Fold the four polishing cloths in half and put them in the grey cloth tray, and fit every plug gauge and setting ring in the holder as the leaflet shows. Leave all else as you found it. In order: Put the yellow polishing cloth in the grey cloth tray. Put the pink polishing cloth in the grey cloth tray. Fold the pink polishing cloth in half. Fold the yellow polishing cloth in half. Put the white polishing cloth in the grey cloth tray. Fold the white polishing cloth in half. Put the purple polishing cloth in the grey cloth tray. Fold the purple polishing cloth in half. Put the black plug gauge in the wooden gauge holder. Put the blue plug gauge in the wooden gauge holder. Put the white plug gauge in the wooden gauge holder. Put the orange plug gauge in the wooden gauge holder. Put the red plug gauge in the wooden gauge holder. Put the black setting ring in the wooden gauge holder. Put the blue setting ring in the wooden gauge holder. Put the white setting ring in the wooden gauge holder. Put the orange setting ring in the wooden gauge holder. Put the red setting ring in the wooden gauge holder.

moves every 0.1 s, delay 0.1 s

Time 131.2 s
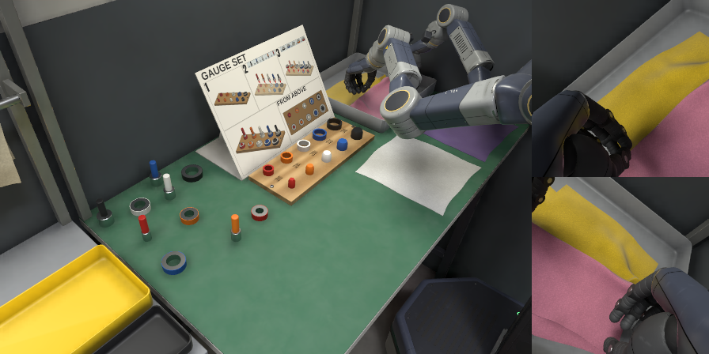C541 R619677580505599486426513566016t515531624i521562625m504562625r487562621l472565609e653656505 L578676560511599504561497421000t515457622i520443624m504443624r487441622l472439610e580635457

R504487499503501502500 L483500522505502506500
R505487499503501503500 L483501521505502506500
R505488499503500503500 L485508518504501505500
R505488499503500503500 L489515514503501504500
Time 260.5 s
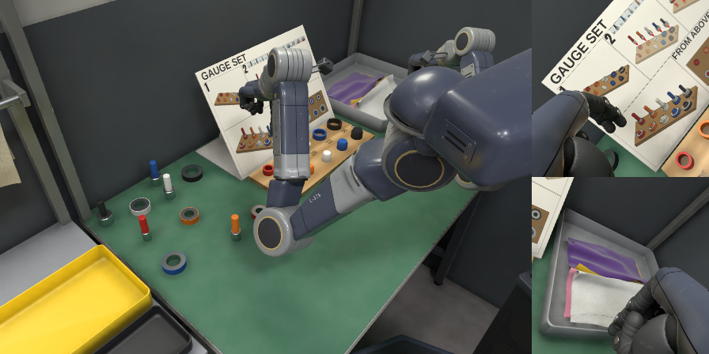C541 R606655523494599514461485591000t521544580i517548624m506543574r490540566l478539560e624661438 L498642461495599509546510412065t515494625i524415626m506413625r490460566l478461559e510655387

R535492485498502499500 L460503472500488500500t500490500i500512500m500512500e501503481
R535491485498502500500 L460503472500488501500t500491500i500506500m500511500e500502482
R535491485498502500500 L460503471500487501500t500491500i500506500m500505500e501502485
R536492485498502499500 L460503471501487501500t500499499i500503499e501502487
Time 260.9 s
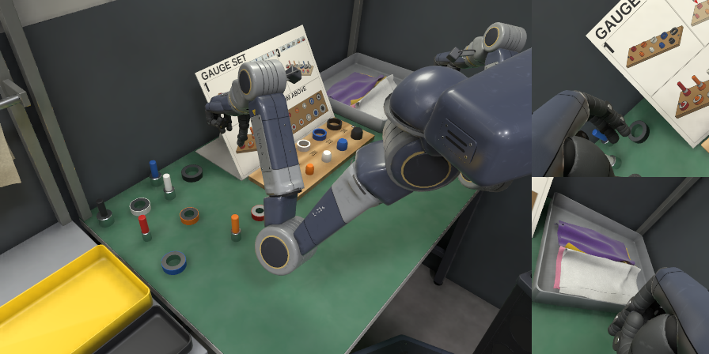C541 R621651517495599512464487593000t521544580i517548624m506543574r490540566l478539560e627662440 L480644449494599508562510422039t515482625i524428626m506428626r490460566l478461559e511657379

R535491485498502499500 L461503472501487501500t501489497i499509498m500507498r500499498l501500499e500500488
R532492486 L460503473500487501500t500499500i500501500m500501500r500499500l500501500
R529493487499502499500 L459503474500488501500t500490499i500504500m500504499r500500499l500500499
R523495490 L458505478500488501500t499504501i501497501m501497501
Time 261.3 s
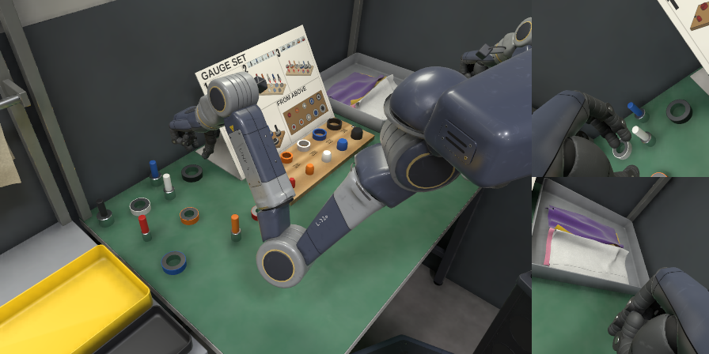C541 R637648510496599510467490594000t521544580i517548624m506543574r490540566l478539560e630661444 L459646435491599507577511438026t515474624i523433625m506433625r490460565l479461559e510657373

R517496493499501500500 L456507483500488502500t500501500r500500501l500500501
R510498496 L454509488500489502500t500504501r500500501
R504499498 L454511493501490501500
L454512497501490501500e488489502
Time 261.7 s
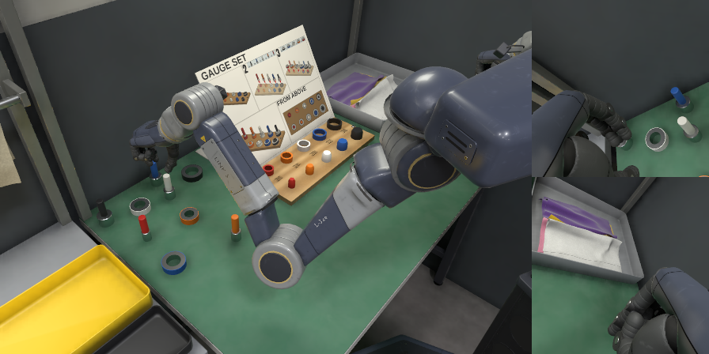C541 R643646507497600509468491594000t521544580i517548624m506543574r490540566l478539560e631661447 L439650428489599506587512452029t515475624i524432625m507431625r490460566l478461560e507654373

L454512498500490502500
L454513498500490502500
L455514500501491502500
L464519501501493501500
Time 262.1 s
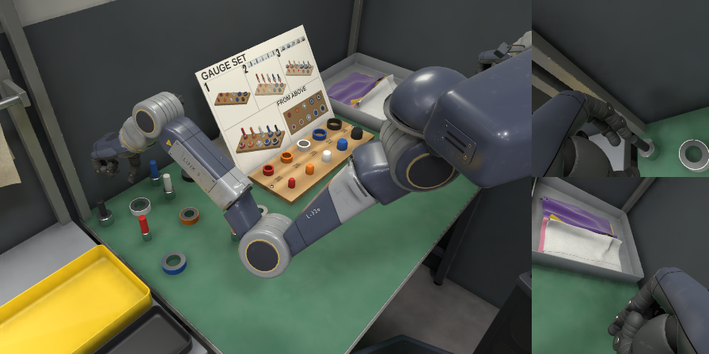C541 R643646507497600509468491594000t521544580i517548624m506543574r490540566l478539560e631661447 L421655427488599504592513464030t515476625i524432626m507431625r490460566l478461560e502649375

L476525503500496501500
L486525503
L493519504
L498511502
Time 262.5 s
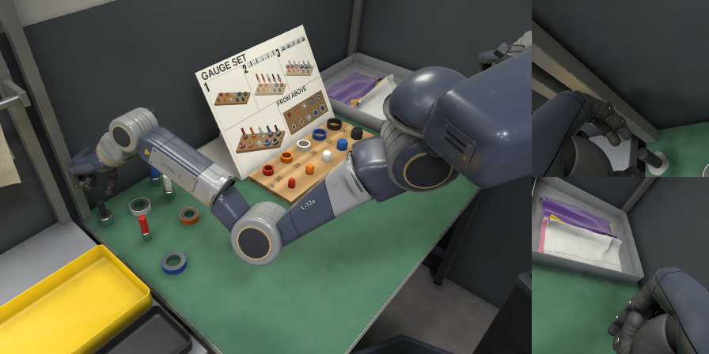C541 R643646507497600509468491594000t521544580i517548624m506543574r490540566l478539560e631661447 L408666428488599504595513470030t515476625i524432626m507431625r490460566l478461560e500647378

hold
hold
hold
hold
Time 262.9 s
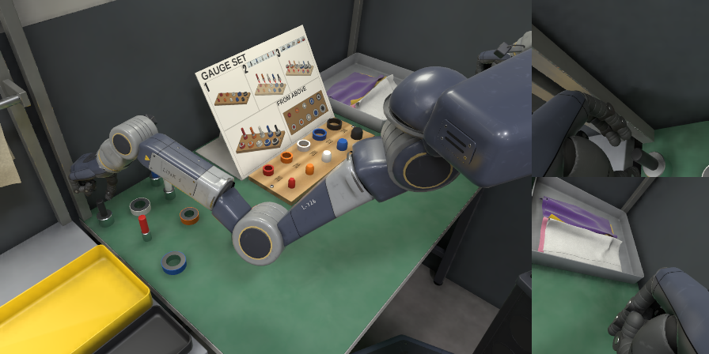C541 R643646507497600509468491594000t521544580i517548624m506543574r490540566l478539560e631661447 L407668429487599504594514470030t515476625i524432626m507431625r490460566l478461560e501647378

hold
R502500500
hold
R502500500
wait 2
L500502500
L499505501
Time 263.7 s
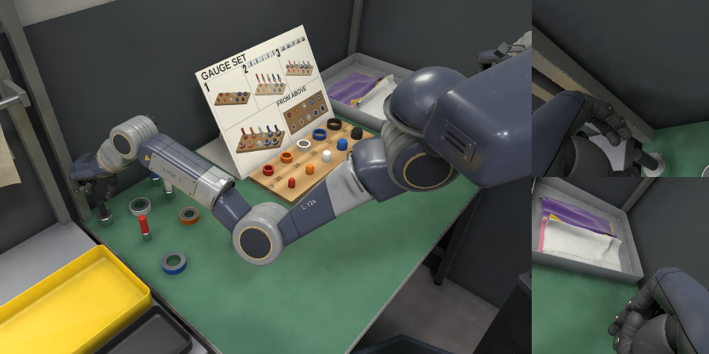C541 R643646507497600509468491594000t521544580i517548624m506543574r490540566l478539560e631661447 L407669429487599504594514470030t515476625i524432626m507431625r490460566l478461560e501647378

L498508501
L498510501
L499512500
L500512500
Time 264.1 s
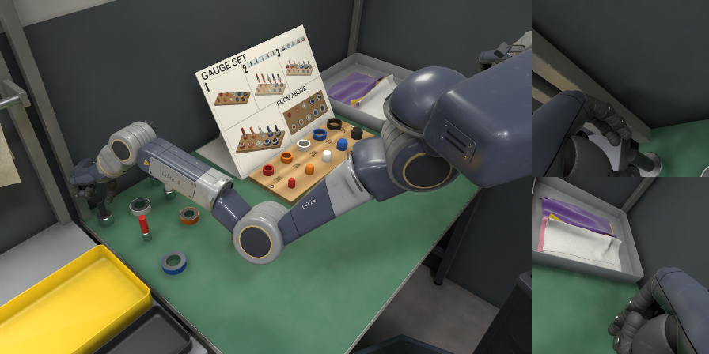C541 R643646507497600509468491594000t521544580i517548624m506543574r490540566l478539560e631661447 L406674429487599504594514470030t515476625i524432626m507431625r490460566l478461560e501647379

L501513500
L502512500
L501510499
L501507499e500500497
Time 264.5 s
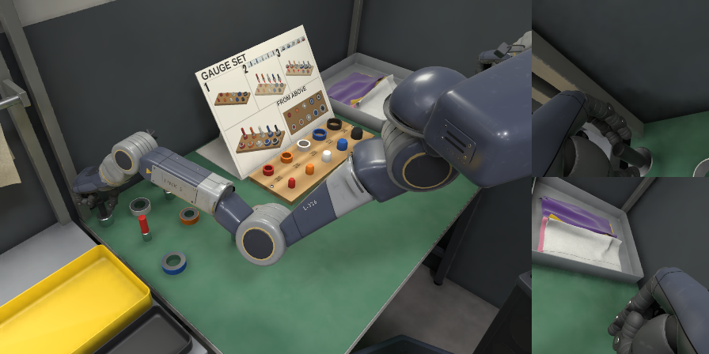C541 R643646507497600509468491594000t521544580i517548624m506543574r490540566l478539560e631661447 L406679429487599504594514470030t515476625i524432626m507431625r490460566l478461560e502649379

hold
hold
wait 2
Lt500494500i500505500m500505500
hold
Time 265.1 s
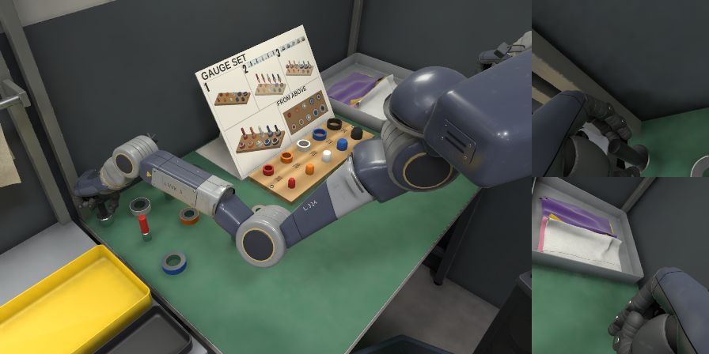C541 R643646507497600509468491594000t521544580i517548624m506543574r490540566l478539560e631661447 L406680429487599504594514470029t515476625i524432626m507431625r490460566l478461560e502649378

Lt500494500i500506500m500506500
Lt500495500i500506500m500506500
Lt500495500i500506500m500506500
Lt500495500i500506500m500506500
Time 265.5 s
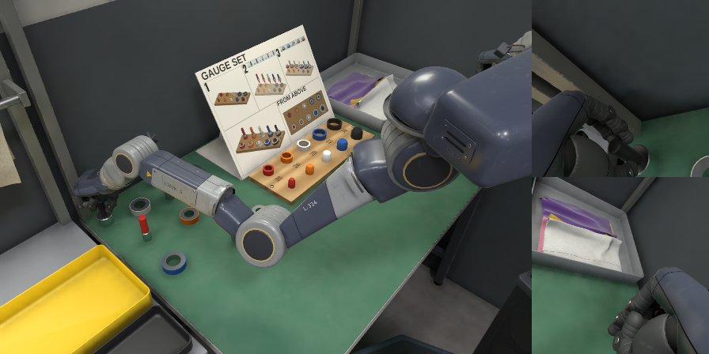C541 R643646507497600509468491594000t521544580i517548624m506543574r490540566l478539560e631661447 L406680429487599504594514470015t515468625i524439626m507438626r490460566l478461560e502649378

Lt500495500i499502500m500501500
Lt500495498i499503498m499503498
Lt501488495i498507497m499506496r500500497l501500498
Lt502481492i498511496m499510495
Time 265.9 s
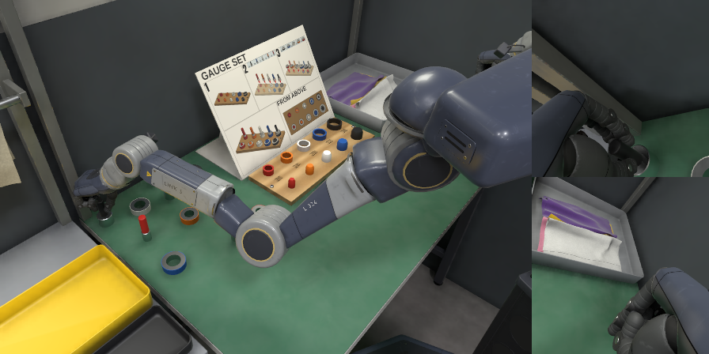C541 R643646507497600509468491594000t521544580i517548624m506543574r490540566l478539560e631661447 L406680429487599504594514470011t515466625i524441626m507440626r490460566l478461560e502649378

Lt502481493r500500497l501499497
Lr500500497l501500497
Lr500500497
Lr500500497l500500498
